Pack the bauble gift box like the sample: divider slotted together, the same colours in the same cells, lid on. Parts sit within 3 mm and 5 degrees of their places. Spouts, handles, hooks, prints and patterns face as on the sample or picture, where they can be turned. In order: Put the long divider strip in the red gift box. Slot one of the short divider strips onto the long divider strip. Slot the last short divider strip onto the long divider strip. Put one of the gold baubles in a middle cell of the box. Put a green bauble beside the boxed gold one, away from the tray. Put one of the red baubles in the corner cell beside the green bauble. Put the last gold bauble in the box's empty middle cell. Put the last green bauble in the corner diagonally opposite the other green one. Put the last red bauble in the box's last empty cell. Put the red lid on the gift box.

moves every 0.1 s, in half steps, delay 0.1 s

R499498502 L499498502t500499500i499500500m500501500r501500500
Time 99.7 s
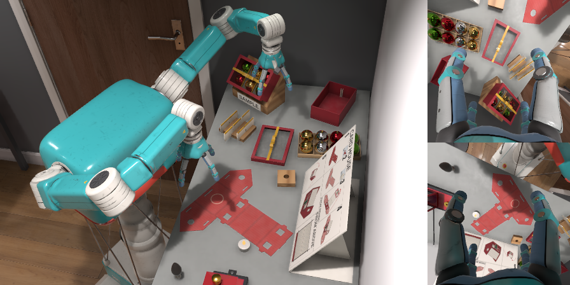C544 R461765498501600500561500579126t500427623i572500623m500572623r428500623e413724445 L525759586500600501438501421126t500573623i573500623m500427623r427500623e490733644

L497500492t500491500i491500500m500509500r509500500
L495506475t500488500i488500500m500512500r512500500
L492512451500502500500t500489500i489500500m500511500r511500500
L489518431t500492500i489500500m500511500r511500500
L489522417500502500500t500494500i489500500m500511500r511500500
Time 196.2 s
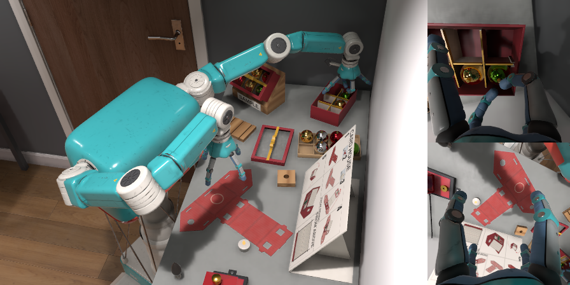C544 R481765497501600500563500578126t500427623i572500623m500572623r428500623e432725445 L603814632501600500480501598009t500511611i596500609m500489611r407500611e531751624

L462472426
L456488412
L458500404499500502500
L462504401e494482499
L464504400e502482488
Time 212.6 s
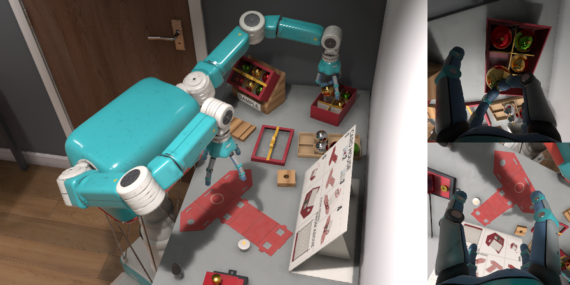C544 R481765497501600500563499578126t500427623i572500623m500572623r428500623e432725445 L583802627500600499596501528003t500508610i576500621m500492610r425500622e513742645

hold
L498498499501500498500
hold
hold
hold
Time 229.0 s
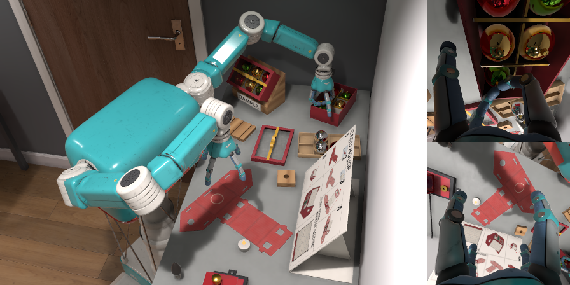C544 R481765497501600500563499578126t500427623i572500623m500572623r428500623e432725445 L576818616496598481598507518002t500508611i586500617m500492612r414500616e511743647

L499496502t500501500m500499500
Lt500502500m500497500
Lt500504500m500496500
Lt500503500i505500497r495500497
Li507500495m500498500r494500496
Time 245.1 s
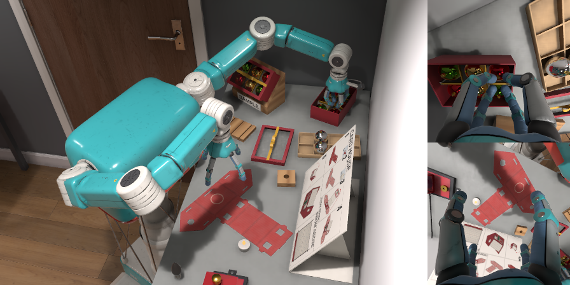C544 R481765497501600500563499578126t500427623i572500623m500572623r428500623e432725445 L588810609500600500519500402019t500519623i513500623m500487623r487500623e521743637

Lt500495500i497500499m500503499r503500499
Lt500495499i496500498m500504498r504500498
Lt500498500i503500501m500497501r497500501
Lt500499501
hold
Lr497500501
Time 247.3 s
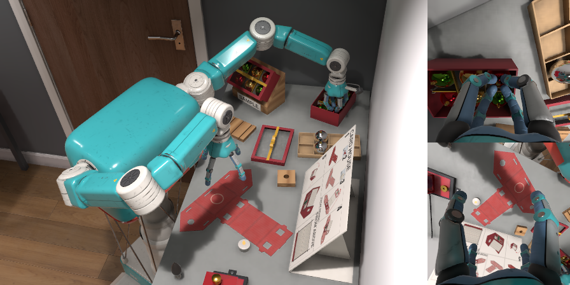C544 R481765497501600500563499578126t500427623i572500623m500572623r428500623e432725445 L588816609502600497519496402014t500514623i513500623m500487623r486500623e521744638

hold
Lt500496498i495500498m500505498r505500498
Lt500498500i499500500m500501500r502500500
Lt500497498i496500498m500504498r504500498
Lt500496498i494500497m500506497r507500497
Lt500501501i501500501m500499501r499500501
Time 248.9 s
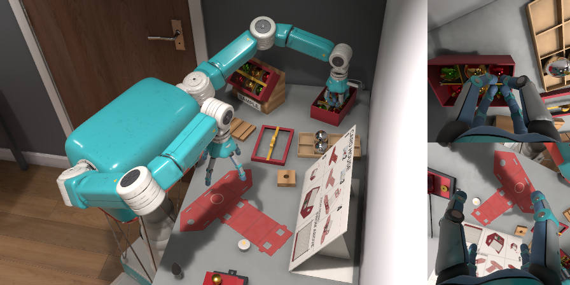C544 R481765497501600500563499578126t500427623i572500623m500572623r428500623e432725445 L588810609500600500519500402010t500512623i512500623m500488623r488500623e521743636

L500496500
L500496504t500502500i502500500m500498500r498500500
L501498521
L504498545
L508498572
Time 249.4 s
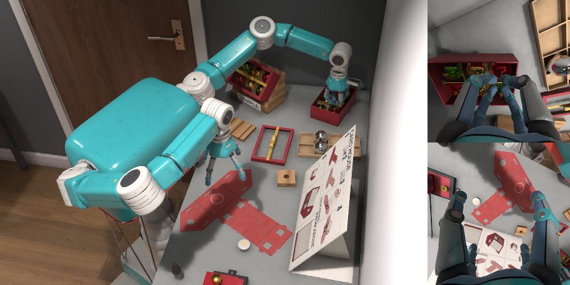C544 R481765497501600500563499578126t500427623i572500623m500572623r428500623e432725445 L588810613500600500519500402014t500514623i513500623m500487623r487500623e520743638

L508498592
L509498599
L510496598
L507496578
L504498552
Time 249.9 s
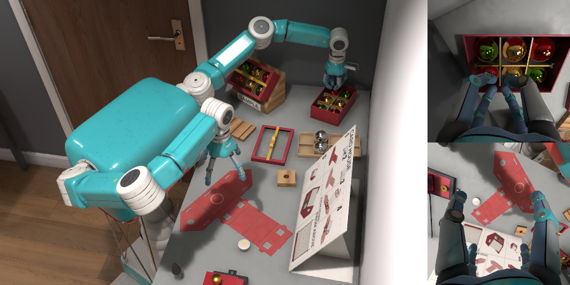C544 R481765497501600500563499578126t500427623i572500623m500572623r428500623e432725445 L591810636500600500519500402014t500514623i514500623m500486623r486500623e519744640

L502498526
hold
hold
hold
hold
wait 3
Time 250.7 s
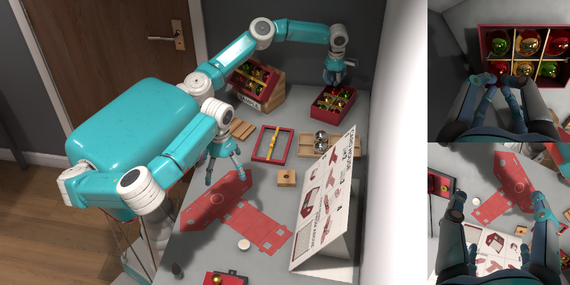C544 R481765497501600500563499578126t500427623i572500623m500572623r428500623e432725445 L592810641500600500519500402014t500514623i514500623m500486623r486500623e520745639

hold
L502506496
L504514493
L503516495
L499516497
L498514499
L499512502
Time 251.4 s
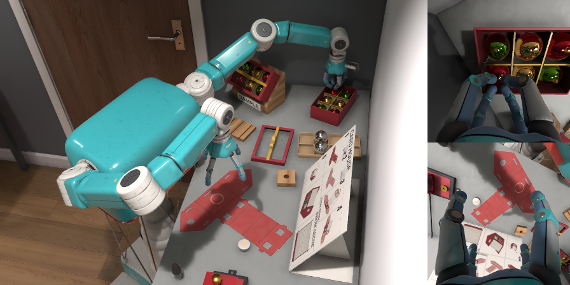C544 R481765497501600500563499578126t500427623i572500623m500572623r428500623e432725445 L592814639499600500519500402014t500514623i514500623m500486623r486500623e521746639

L498508504
L497502505
L499496506
L499496506
L498498504506500501500
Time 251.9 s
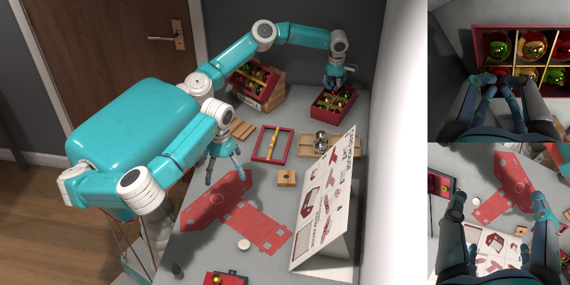C544 R481765497501600500563499578126t500427623i572500623m500572623r428500623e432725445 L592816640500600500519500402014t500514623i514500623m500486623r486500623e521747638

L498496504509500500500
L499496502506500501500
hold
hold
Lt500497499i497500499m500503499r503500499
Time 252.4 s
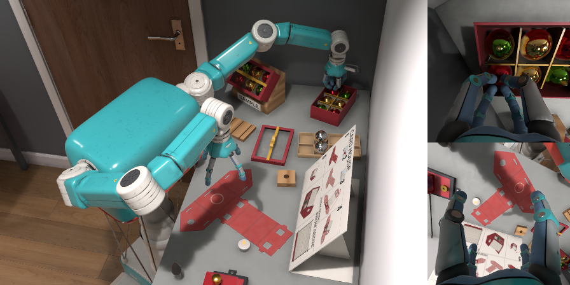C544 R481765497501600500563499578126t500427623i572500623m500572623r428500623e432725445 L592816641499600505519505402014t500514623i514500623m500486623r486500623e521747638

Lt500494497i492500496m500508496r508500496
Lt500498499i498500499m500502499r503500499
Lt500496498i495500497m500505497r506500497
Li496500498m500504498r505500498
hold
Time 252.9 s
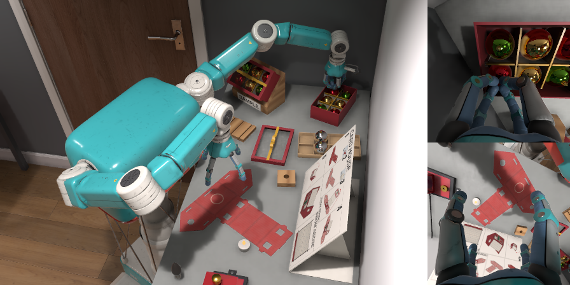C544 R481765497501600500563499578126t500427623i572500623m500572623r428500623e432725445 L592816641499600505519505402006t500510622i509500621m500491621r491500621e521747638

L499496502i497500499r503500498
L499494502t500503502i504500503m500496503r495500503
L498486499498500499500t500501501i501500501m500499501r500500501
L497478501496500498500t500503501i504500502m500497502r496500502
L499474502494500499500t500502501m500498501
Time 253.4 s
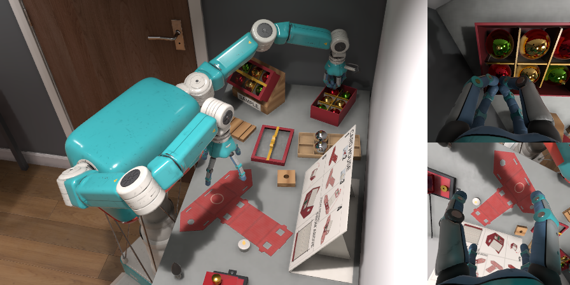C544 R481765497501600500563500578126t500427623i572500623m500572623r428500623e432725445 L592814641499600504519504402007t500510622i510500622m500490622r491500622e521746638

L499474502494500499500
L499480502496500500500i501500501
hold
L498496499
hold
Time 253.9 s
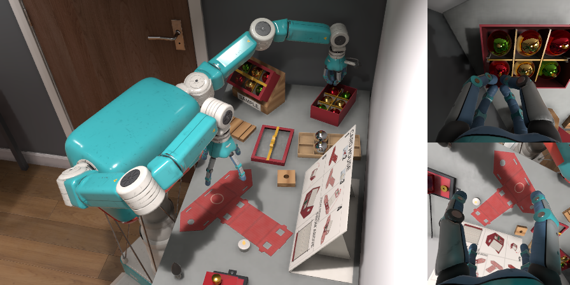C544 R481765497501600500563499578126t500427623i572500623m500572623r428500623e432725445 L592810641499600500519500402010t500512623i512500623m500489623r488500623e520745639

hold
L484498487t500508500i509500500m500491500r491500500
L467500472500496500500t500513500i513500500m500486500r487500500
L447500454500494500500
L433502438500492500500
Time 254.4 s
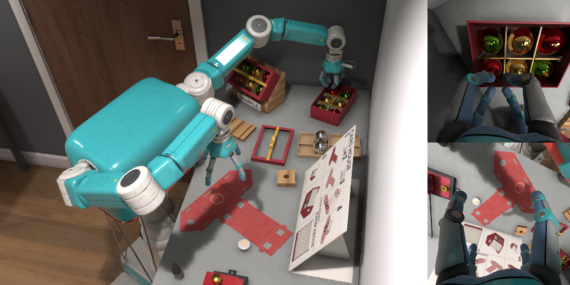C544 R481765497501600500563500578126t500427623i572500623m500572623r428500623e432725445 L587810637499600500520500402027t500521623i520500623m500480623r481500623e517744642

L424504429500490500500
L421502427498490499500
L421502427498490499500e463500528
L421504427500490500500
L420504424499490502500
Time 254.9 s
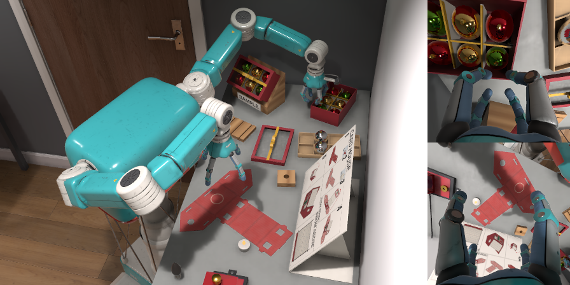C544 R481765497501600500563500578126t500427623i572500623m500572623r428500623e432725445 L567811617500600500529500404037t500525623i525500623m500475623r475500623e505741652

L419504426499490502500
L419502426499490502500
L421502427499490502500
L421502427498490499500
L421504427498490499500
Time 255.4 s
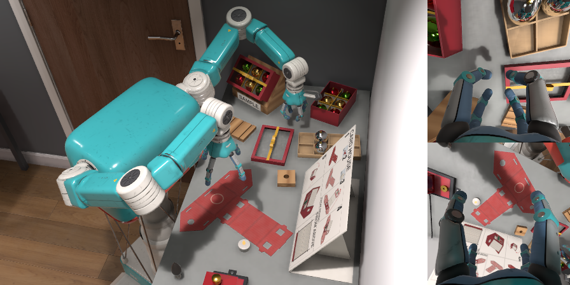C544 R481765497501600500563500578126t500427623i572500623m500572623r428500623e432725445 L545813598500600501538501407037t500525623i525500623m500475623r475500623e501741654

L424504429499490502500
L431502434499492502500
L445502449500494500500
L461500466500494500500
L481498485
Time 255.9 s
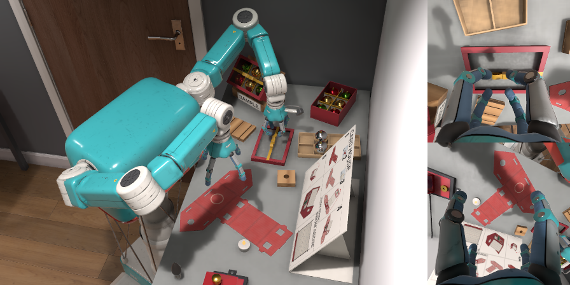C544 R481765497501600500563500578126t500427623i572500623m500572623r428500623e432725445 L526814580500600501545501411037t500525623i525500623m500475623r475500623e508740649

hold
hold
L500498500
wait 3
L496512500
L495528497
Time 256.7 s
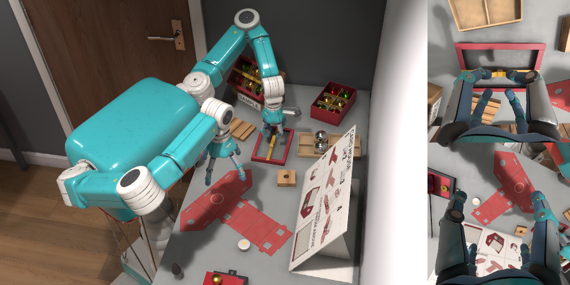C544 R481765497501600500563499578126t500427623i572500623m500572623r428500623e432725445 L525814580500600500545500411037t500525623i525500623m500475623r475500623e509741648

L496534498
L496534500
L497528501
L498522499
L500512500
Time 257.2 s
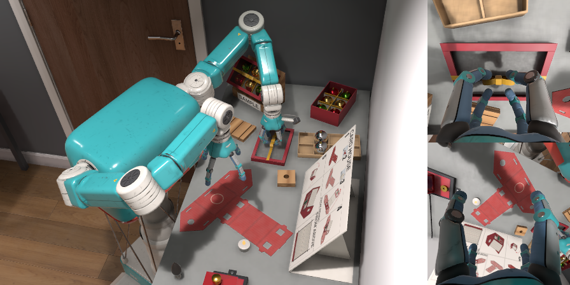C544 R481765497501600500563499578126t500427623i572500623m500572623r428500623e432725445 L524823579499600500545501411037t500525623i525500623m500475623r475500623e512742646

hold
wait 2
Lt500495500i495500500m500504500r505500500
hold
Lt500495500i495500500m500504500
Lt500495500i495500500m500504500r505500500
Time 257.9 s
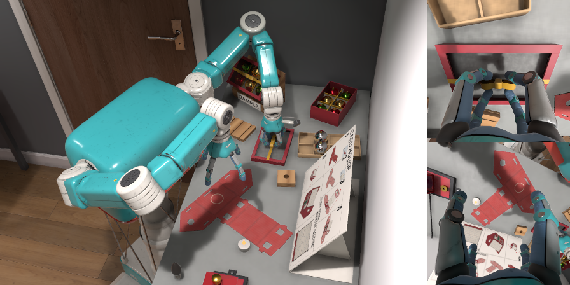C544 R481765497501600500563499578126t500427623i572500623m500572623r428500623e432725445 L524825579499600500545500411032t500522623i522500623m500477623r478500623e513742645

Lt500495500i495500500m500504500r505500500
Lt500495500i495500500m500504500r505500500
Lt500495500i495500500m500504500r505500500
Lt500499500i494500500m500504500r501500500
Li496500500m500505501
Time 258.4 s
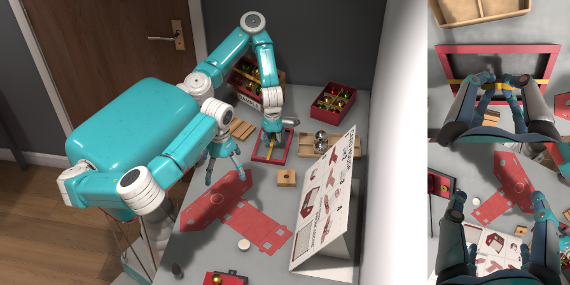C544 R481765497501600500563499578126t500427623i572500623m500572623r428500623e432725445 L524825579500600500545500411020t500516624i516500624m500482623r483500624e513742645

Lt500496498i495500497m500504498r506500497
L499498502t500489495i487500493m500512494r515500493
Lt500484491i479500487m500519488r523500487
L499492502t500483491i477500486m500521487r524500486
L497484501r522500487
L500472500t500485492m500519489
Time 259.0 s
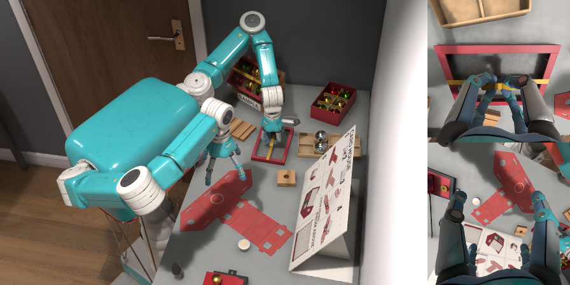C544 R481765497501600500563499578126t500427623i572500623m500572623r428500623e432725445 L524824579500600500545500411015t500513623i513500623m500485622r486500623e512742646

L504460502
L514446512
L532434526
L552434539e466500527
L569448550500504500500e472506524
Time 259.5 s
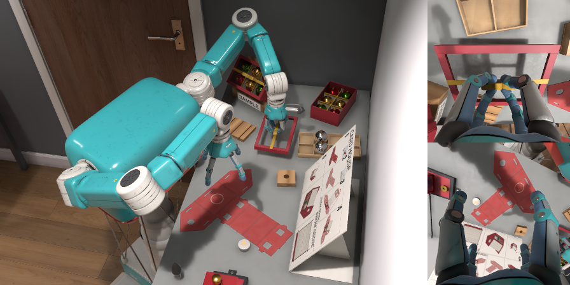C544 R481765497501600500563499578126t500427623i572500623m500572623r428500623e432725445 L530811583500600500545500411015t500513623i513500623m500485622r486500623e507740650

L579466557500508500500e484506514
L583480561500510500500
L585490562500512500500
L584496564502514501500
L585500562503514499500
